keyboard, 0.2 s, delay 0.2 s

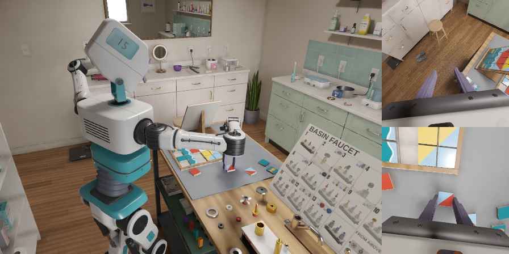R 217 822 1167, 1 100 -1, 94 0 34, 46. L -320 479 1630, 18 87 46, 93 0 -36, 55. Base. Camera 850, 0 45 89, 100 -1 0

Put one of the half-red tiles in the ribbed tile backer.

R> a15 r15 w7 q9 x10
